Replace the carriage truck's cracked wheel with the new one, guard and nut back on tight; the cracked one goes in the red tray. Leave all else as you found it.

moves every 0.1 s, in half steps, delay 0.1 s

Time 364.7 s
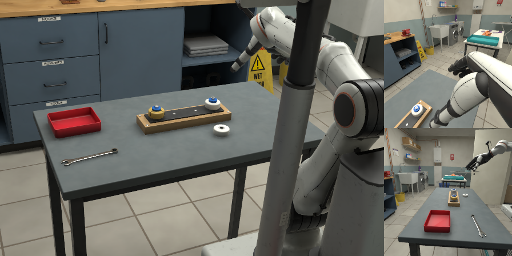C529 R555627598468579553576488564136t521485675i530648677m506649678r482650673l460647646e584590442

hold
Ri499500500m500498500
Ri497500500m500473498r500485502l500497502
Ri494500500m501437479r501441491l502469509
Ri493500499m502424446r502417458l509424494
Rm503446440r503431425l510415454
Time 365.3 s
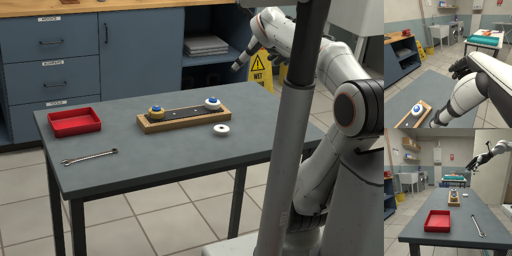C529 R555627598468579553576488564126t521485675i527648677m506615673r482625674l461637651e584590442

Rm502479458r502470436l506447436
Rm501496484l501488453
Rm500499491r501500492l500502479
Ri500501500m500500494r501500497l501501493
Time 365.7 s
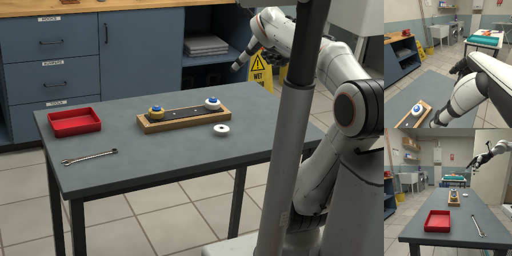C529 R555627598468579553576488564097t521484675i522643678m509562612r485557597l469554593e585590442

R497502501t500506501i500496500l501500495
R494504499498500499500t500511501i500490500
R491504500496500500500t500513501i500488500
R488504501494500499500t500513500i500489500
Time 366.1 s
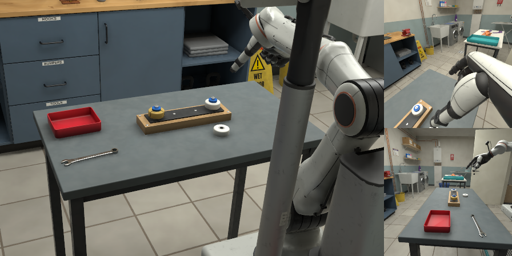C529 R555628598468579553576488564088t522491676i522637678m509562606r486557594l470555585e585589442

R484508502493500497500t500512500i500488500
R480510500493500497500t500512500i500488500
R476510500492498499500t500513500i500489500
R475512502490498498500t500512500i500488494
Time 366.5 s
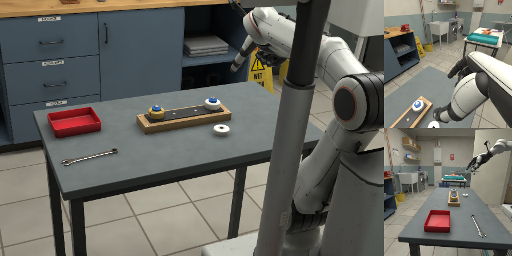C529 R551629598469582549576490564063t522507677i522621678m509562606r486557594l470555584e585588446

R471512502489500495500t500510499i500488488
R466512503489500495500t500509493i501488480
R460514502488500497500t500510486i501490485
R457516503486500496500t500507486i502490492
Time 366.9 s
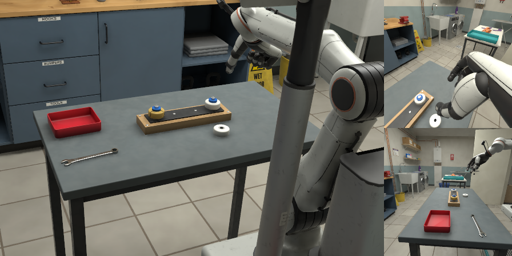C529 R545632598472586542575493565040t522522675i522604665m509562606r486557594l470555584e585586453

R452518505485500494500i502490498
R448518504485500494500t501506491i501489500
R446518503485502494500t502511493i500495499
R444518504485502494500t502510495i500495500
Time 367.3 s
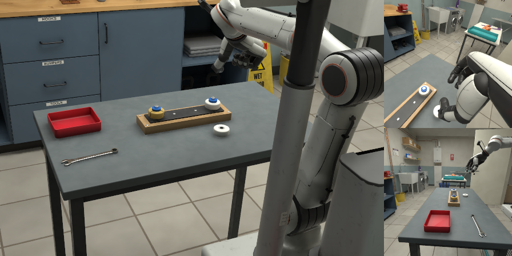C529 R535637598476591533576496565025t522530659i525591657m509562606r486557594l470555584e582583463

R441520505485502494500t502508499i501496500
R442520503485502494500t501507500
R443520501487504494500t500499500i500499499
R445520502487504494500t500502498i501494497m500500498r500500498l500500499
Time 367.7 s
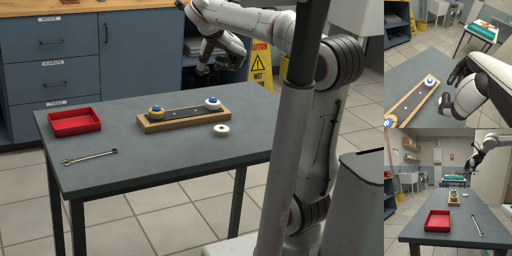C529 R522641598482596523577499563010t524542655i525586657m509562606r486557594l470555584e574582476

R445520502489504495500t500501500i500499500m500499500r499500500l501500500
R444520504490504493500t500505501m500500501
R445522502489506495500t500502501m500500501r500500501
R445526502491506496500t501506498i501495498m500500498r500501498l500500498
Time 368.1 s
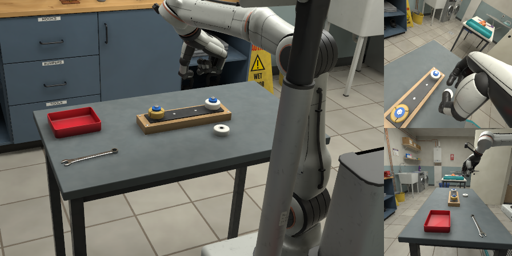C529 R510646599488598516580500560007t524544655i526584656m509561605r486557594l470555584e564583488

R447526501491506496500t500503500i499500500m500501500r500501500l500500501
R447526501491506496500m500500501l500500501
R452528501493506497500i499503501r500500501
R456530500495506498500
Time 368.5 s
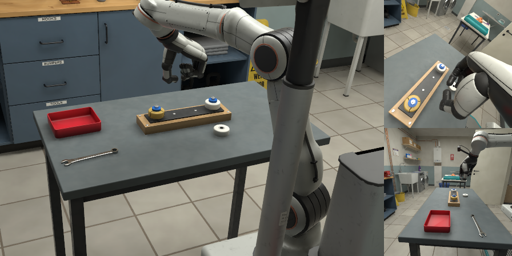C529 R498652599493599509583501556003t525548655i525584657m509562605r486558594l470555585e552587498

R462528501495506498500
R467526501495506498500
R471528501495506498500
R476526500496504498500
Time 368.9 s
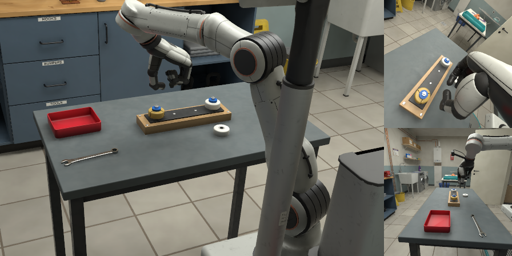C529 R489658599496600505586501551003t524549655i525585657m509562606r486557594l470555585e542593505

R480522500496504498500
R486520498496504498500
R489520500496502498500
R491518500498502499500
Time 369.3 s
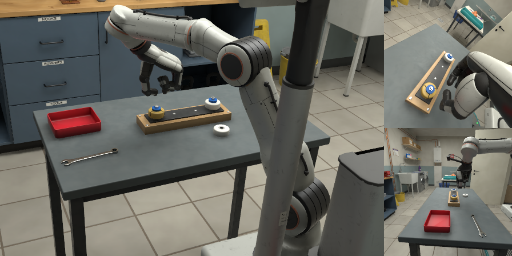C529 R484663599498600502587500548003t524549655i525585657m509562606r486557594l470555585e536597509

R494514499498502499500
R498508499
R500506500
R500506500500500500500
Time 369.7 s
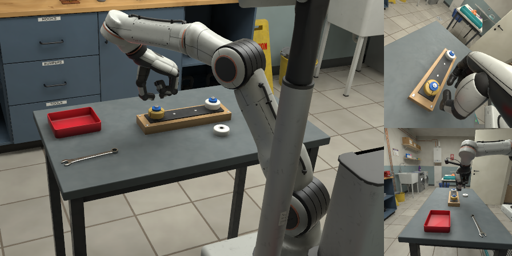C529 R482668599500600501588500547003t524549655i525585657m509562606r486557594l470555585e534599511

R498504499
hold
hold
hold
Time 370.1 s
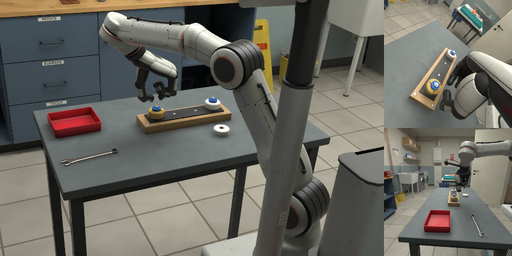C529 R481669599500600500588500547003t524549655i525585657m509562606r486557594l470555585e533600511

hold
R504496500
R505496498
R505496498
Rm499500500
Ri501500500
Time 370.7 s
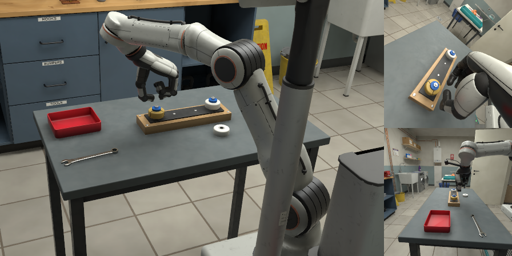C529 R481668599500600501588500547003t524549655i525585657m509562606r486557594l470555585e534599511

hold
R502500501
R504506506498502499500
R503514514498504499500i499500500m501500500
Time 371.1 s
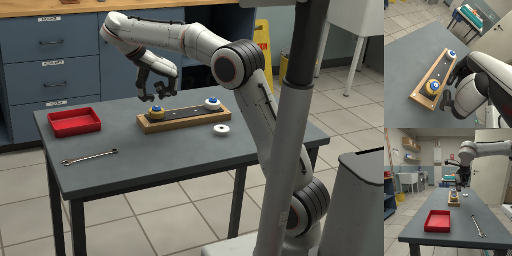C529 R481669599500600500588500547003t524548655i526585657m508562606r486557594l470555585e533599511

R501522522500506500500
R501526527500506500500
R503524523501504503500
R502522516501504503500
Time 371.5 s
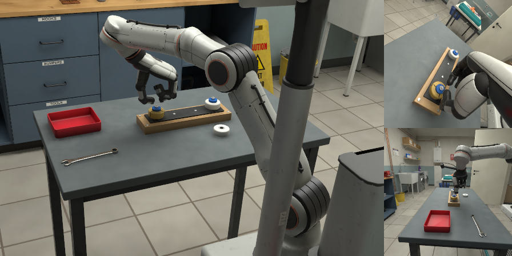C529 R481674604501600499590500543003t524548655i525585657m509562606r486557594l470555585e531604516

R502518505
R502516501
hold
hold
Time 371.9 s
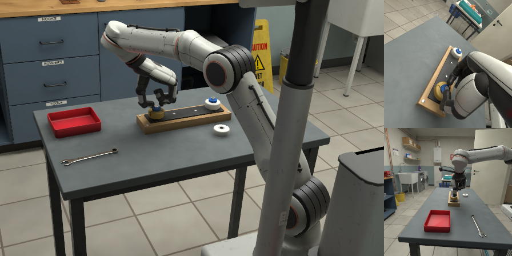C529 R481678605500600499591500542003t524548655i525585657m509562606r486557594l470555585e530605517

hold
R503498499t500504500i500496500
Rt500505500i501495500
Rt500505500i501495500
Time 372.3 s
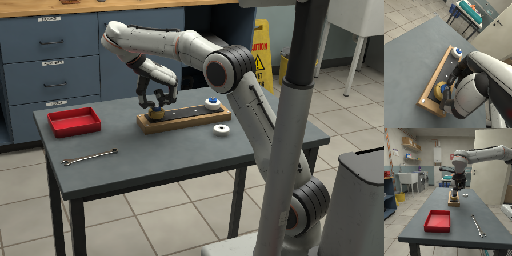C529 R481678605500600500591500542001t524550655i525583657m509562606r486557594l470555585e530605517

Rt500504500i501495500
Rt500499500i500498500
Rt500501498i500498498m500500499r500500499l500500499
Rt500504497i500496497m500500496r500500496l501501497
Rm500499495l501501496
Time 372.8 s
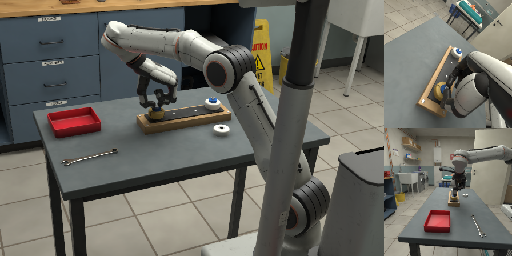C529 R481678606500600500591500542000t524552655i526580657m509562606r486557594l470555585e530605517

Rt501506497i501494497m500500495r500500496l501501496
Rm500500495r500500496l501501496
Rm500500495r500500496
Rm500500496r500501496l500501497
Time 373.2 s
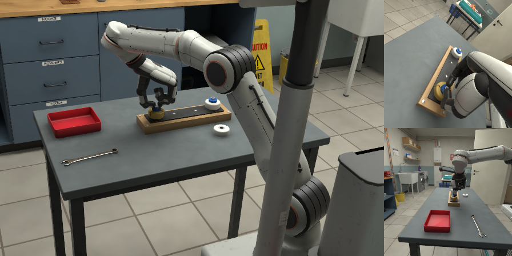C529 R481678606500600500591500542000t524552655i526580657m509562599r486557588l470557579e530605517

Rm500500496r500501496l500501497
R503498499500492500500m500500496r500501496l500501497
R503498499500462500500m500500496r500501496l500501497
R504498500500434500500
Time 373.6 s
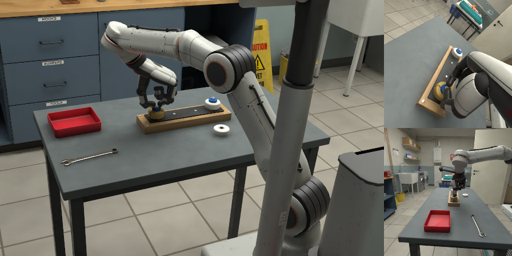C529 R481678606500600500590500544000t524552655i526580657m509562593r486558583l469558575e530605517

R504498502500420500500m500502498r499502498l500501498
R504498502499416502500
R504498502501412503500
R502498501501408503500m500501499r500501499
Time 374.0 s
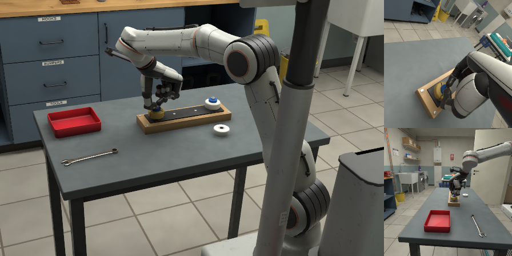C529 R482678606501600499553501585000t524552655i526580657m509563590r486560580l469560573e542593507

R502498501501412503500
R502498501503424503500
R503500499502436505500
R502500501500444504500
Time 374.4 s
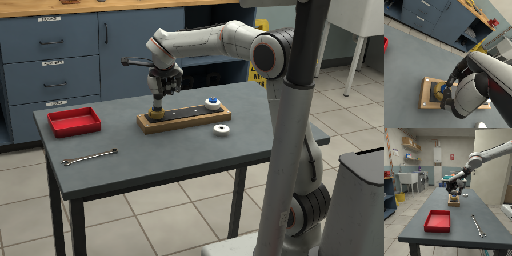C529 R482678607501600499491501600000t524552655i526580656m509564589r486561580l469560572e555587499

R502500501499452502500
R502500501501454503500
R502500501501456503500
R502500501499456502500
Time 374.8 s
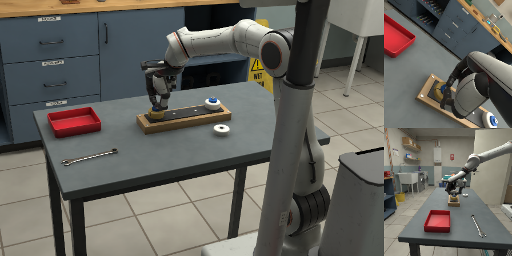C529 R481678607501600499452501588000t524552655i526580656m509564589r486561580l469560572e558586499

R502500501499456502500
R500500500499454502500
R500500500499452502500
R500500500499450502500
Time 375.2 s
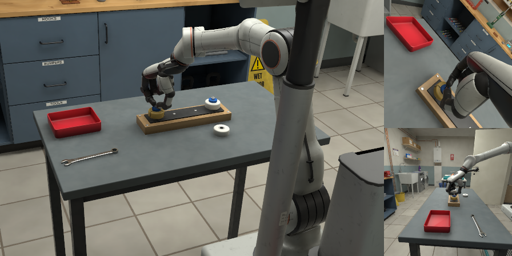C529 R481678607501600500425501567000t525552655i526580656m509564589r486561580l469560572e559587502

R499500502497442501500
R499500502497436503500
R500500500497428503500
R498500499497422501500
